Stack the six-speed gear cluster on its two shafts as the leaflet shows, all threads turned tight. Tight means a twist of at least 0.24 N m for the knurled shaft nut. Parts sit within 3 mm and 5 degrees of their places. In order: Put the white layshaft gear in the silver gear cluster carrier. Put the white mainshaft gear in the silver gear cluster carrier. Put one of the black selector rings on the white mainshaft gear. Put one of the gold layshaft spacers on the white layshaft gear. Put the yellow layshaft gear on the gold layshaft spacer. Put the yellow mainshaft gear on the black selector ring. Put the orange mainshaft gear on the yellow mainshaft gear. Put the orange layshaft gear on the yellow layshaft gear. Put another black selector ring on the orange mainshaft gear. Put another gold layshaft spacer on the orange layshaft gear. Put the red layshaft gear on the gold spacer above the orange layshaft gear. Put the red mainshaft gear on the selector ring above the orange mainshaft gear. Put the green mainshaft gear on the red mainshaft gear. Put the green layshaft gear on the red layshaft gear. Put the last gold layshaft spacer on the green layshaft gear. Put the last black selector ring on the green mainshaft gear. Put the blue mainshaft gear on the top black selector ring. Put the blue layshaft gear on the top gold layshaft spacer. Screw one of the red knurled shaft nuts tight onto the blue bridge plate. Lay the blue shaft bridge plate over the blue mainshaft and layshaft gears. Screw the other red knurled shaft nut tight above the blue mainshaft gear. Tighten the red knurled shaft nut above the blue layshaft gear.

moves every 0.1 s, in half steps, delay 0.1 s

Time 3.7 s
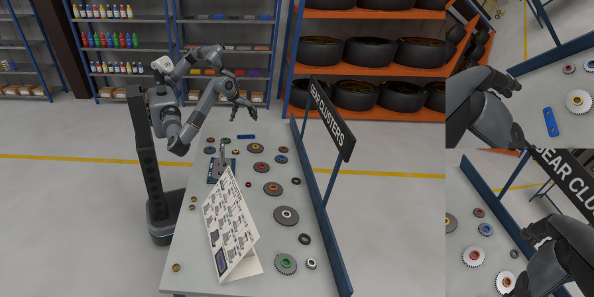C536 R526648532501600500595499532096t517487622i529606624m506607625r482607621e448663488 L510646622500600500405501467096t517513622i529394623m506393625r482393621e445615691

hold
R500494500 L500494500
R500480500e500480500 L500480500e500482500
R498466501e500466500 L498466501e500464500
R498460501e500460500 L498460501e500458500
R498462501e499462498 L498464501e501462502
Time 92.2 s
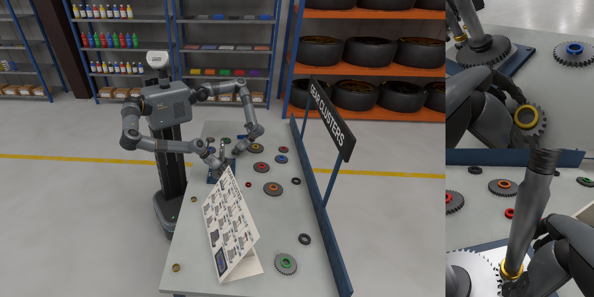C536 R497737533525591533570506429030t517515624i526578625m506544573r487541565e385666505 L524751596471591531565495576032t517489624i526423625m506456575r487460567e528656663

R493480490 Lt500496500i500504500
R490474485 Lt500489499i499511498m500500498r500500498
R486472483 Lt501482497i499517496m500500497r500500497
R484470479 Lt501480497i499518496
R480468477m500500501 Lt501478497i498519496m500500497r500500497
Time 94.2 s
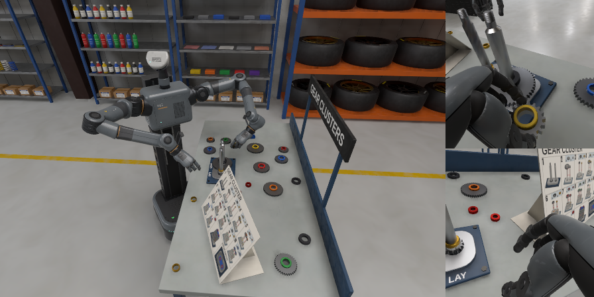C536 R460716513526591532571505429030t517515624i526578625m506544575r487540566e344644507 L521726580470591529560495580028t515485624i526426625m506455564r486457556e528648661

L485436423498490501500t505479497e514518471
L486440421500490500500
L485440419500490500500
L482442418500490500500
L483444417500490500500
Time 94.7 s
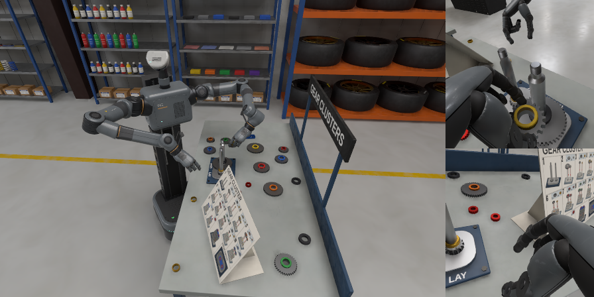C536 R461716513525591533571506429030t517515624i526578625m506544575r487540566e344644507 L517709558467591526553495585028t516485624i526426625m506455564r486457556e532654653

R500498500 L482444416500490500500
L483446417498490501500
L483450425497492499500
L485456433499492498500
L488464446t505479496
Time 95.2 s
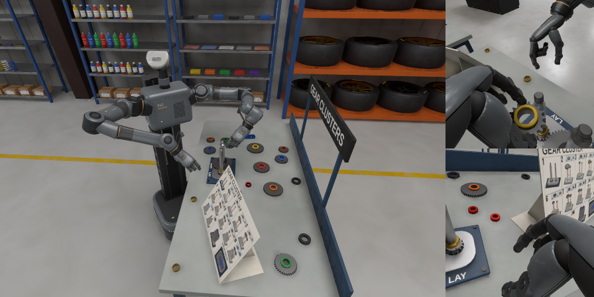C536 R461716513525591533570506429030t517515624i526578625m506544575r487540566e344643507 L512695536465591523545495589028t516485624i526426625m506455564r486457556e535661635

L492474459
L497486481
hold
hold
hold
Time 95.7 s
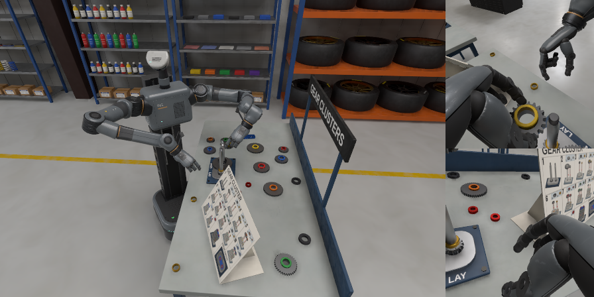C536 R461716513525591533571506429030t517515624i526578625m506544575r487540566e344643507 L510690529465591522544495590028t517485624i526426625m506455564r486457556e535662626

hold
L484498506
L469498511
L462500515501500502500e502490521
L462502518
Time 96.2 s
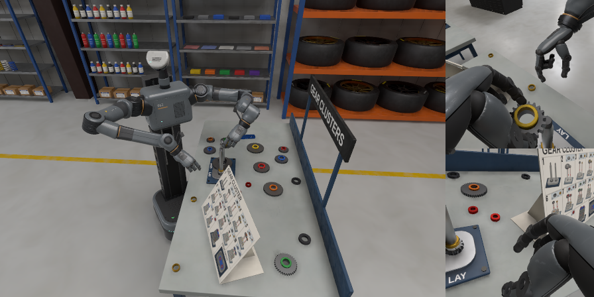C536 R461716513525591533571506429030t517515624i526578625m506544575r487540566e344643507 L506690530464591522544495590028t517485624i526426625m506455564r486457556e535662628

L468510514
L477520508501500502500
L489526505
L497532502501500502500
L498532501
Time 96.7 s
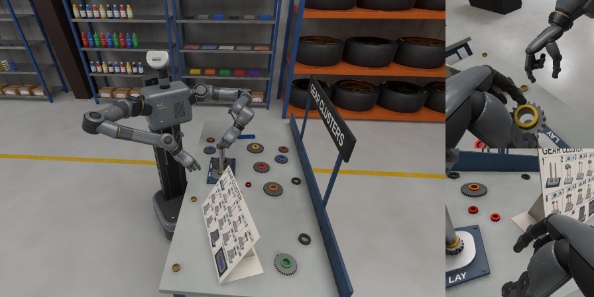C536 R461716513525591533571506429030t517515624i526578625m506544575r487540566e344643507 L500695533463590523543495590028t517485624i526426625m506455564r486457556e535662631

L498530501
L498526501
L500524500
L500522500
L500522500
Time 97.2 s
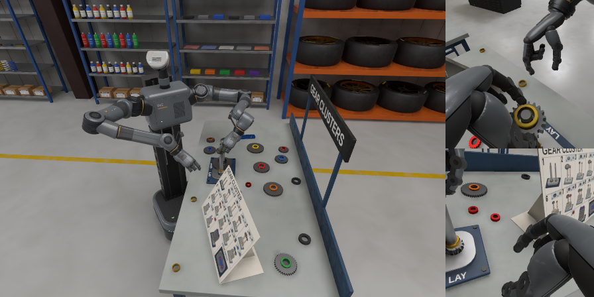C536 R461716513525591533571506429030t517515624i526578625m506544575r487540566e344643507 L500703533463590523544495590028t517485624i526426625m506455564r486457556e535665632

L500524500
L500530500
L500538500
L498548501
L498558501
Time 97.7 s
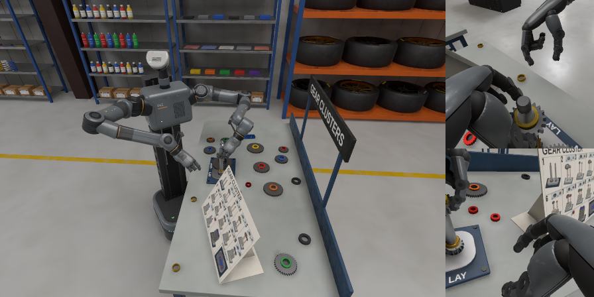C536 R461716513525591533571506429030t517515624i526578625m506544575r487540566e344643507 L500712533463590523544495590028t517485624i526426625m506455564r486457556e534668632

L499566498e496520498
L499566498
L498560501
L498552501
L499542498
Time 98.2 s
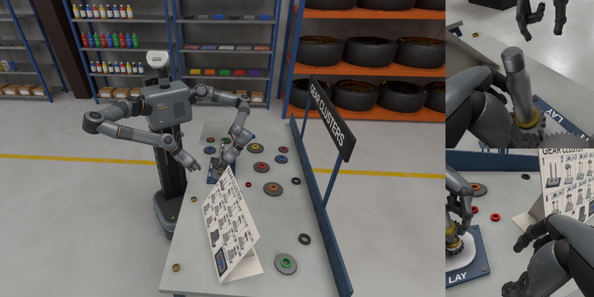C536 R461716513525591533571506429030t517515624i526578625m506544575r487540566e344643507 L500730533463590523544495590028t517485624i526426625m506455564r486457556e533674631

L498530501
L498520501
hold
L500502500
hold
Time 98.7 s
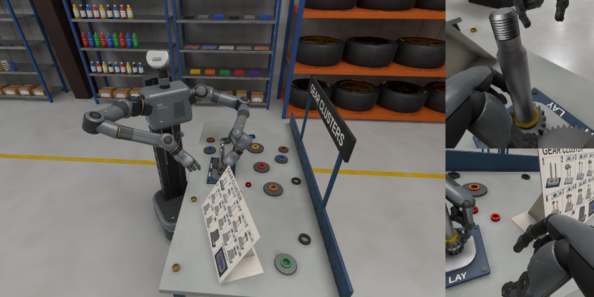C536 R461716513525591533571506429030t517515624i526578625m506544575r487540566e344643507 L500735533463590523544495590028t517485624i526426625m506455564r486457556e532678631

hold
R504490495t500495500i501505500 L498502501t502489499i499510498
R507476493500502500500t500489500i501510500 Lt499500500i500500501
R511466491500506500500t500485500i502515500 Lt500501500i500499500
R514462488500508500500t500483500i502517500 L499500503t500501500i500498500
R516458487500508500500t500483498i501514499 Lt500502500i500498499
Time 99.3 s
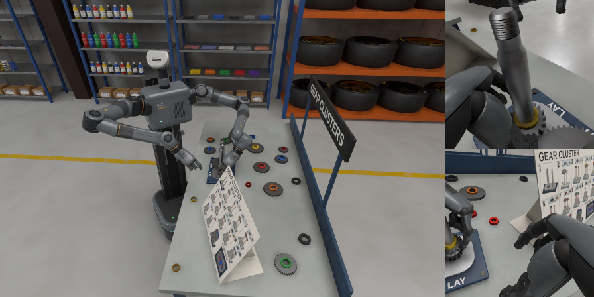C536 R462711511526591532569506428044t517505624i527588626m506544575r487540566e345641507 L500735533463590523544495590031t517487624i526425626m506455564r486457556e532678631

R517452486498510501500i501510498e514468503 L503496501t500502500i500498500
R519448485498512501500 L508484497t500507500i501491500m500501504r500501504
R521444484498512501500 L516468492t500511500i501487500m500500506r500502506
R519446485500510500500 L528454481t500515500i501484500m500500506r500502507
R517450486500510500500 L537442473500498500500t500517499i501483500m500500506r500501505
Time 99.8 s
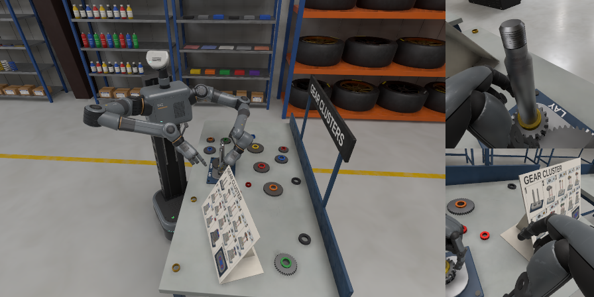C536 R467698507529591529561505421069t517489622i529604624m506544575r487540566e348634508 L501732533463590523544495590042t517494624i527415625m506456567r487459560e533677631

R514458486498510501500 L536426467500492500500t500514498i501487499m500501505r500500504
R514464488498508501500 L529412464500486500500i501491498m500501504e507466481
R512468492 L522404464499482498500t500503499r500500502e507460478
R507476493500502500500 L514404464501480497500e505464482
R503486498500502500500 L512410468501482497500e503466483
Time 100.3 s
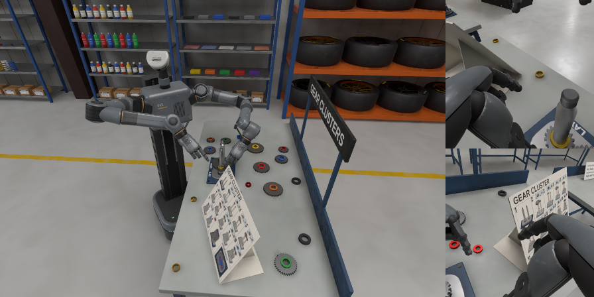C536 R471687504530592526555505417069t517488622i529604624m506544575r487540566e352629509 L510711523461590519535495594070t516512622i529396624m506456574r487460566e534669625

L512420471499484498500
R500500500 L511436476500488500500
L508454483500492500500
L503476491
hold
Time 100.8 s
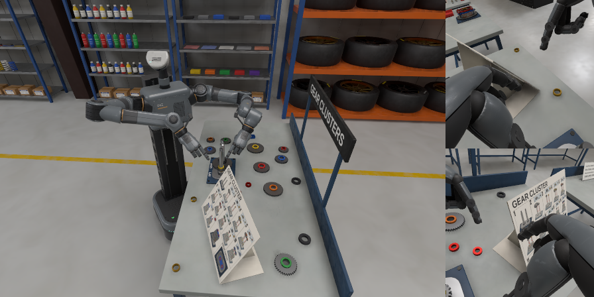C536 R472685503530592526555505416069t517488622i529604624m506544575r487540566e352629509 L513691516460591514522495597070t516512622i529395624m506456574r487460567e534662620

hold
hold
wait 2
B500500501
B498500507
B496500518
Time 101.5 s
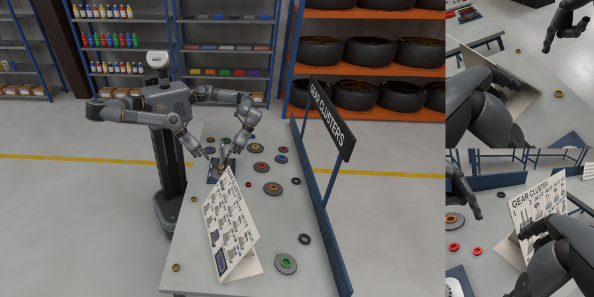C536 R472685504530592526555505417069t517488622i529604624m506544575r487540566e352629509 L513690516460591514522495598070t516512622i529395624m506456574r487460567e534662620

L499498503 B493500531
R503498505 L502498506 B491500543
B488499552
B486499560
L502498503 B485499566
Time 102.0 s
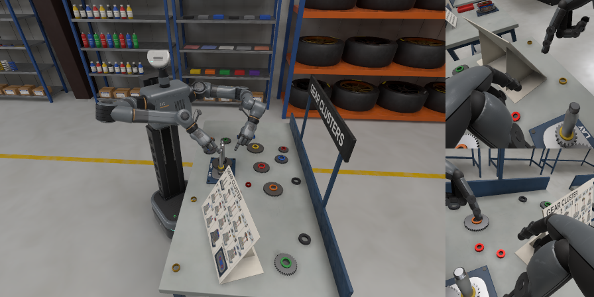C536 R486685519526592530566506425069t517488622i529604624m506544575r487540566e365629507 L525690537458591508507495600070t516512622i529395624m506456574r487460567e531662640

R498498501 L499498503 B484499571
B482499576
B482499577
R499498503 B482499577
B483499575
